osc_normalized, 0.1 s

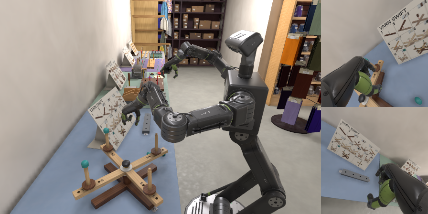R 461 -265 375, 1 1 -100, 100 0 1, 39, tips 15 10 115, 15 84 115, 6 43 74, -10 41 66, -21 39 60. L 556 194 251, 3 0 -100, -97 -26 -3, 27, tips 14 -17 124, 15 -76 126, 7 -43 74, -10 -40 66, -21 -39 59. Base. Camera 170 1056 772, 23 -88 -42, -97 -26 1

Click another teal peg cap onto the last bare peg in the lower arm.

[0.000, 0.000, 0.000, 0.000, 0.000, 0.000, 0.19, 0.000, 0.000, 0.000, 0.000, 0.000, 0.000, 0.000, 0.000, 0.000, 0.000, 0.000, 0.000, 0.000, 0.000, 0.000, -0.129, -0.088, -0.047, 0.000, 0.000, 0.000, 0.43, 0.000, 0.000, 0.000, 0.000, 0.000, 0.000, 0.000, 0.000, 0.000, 0.000, 0.000, 0.000, 0.000, 0.000, 0.000, 0.000, 0.000, 0.000]
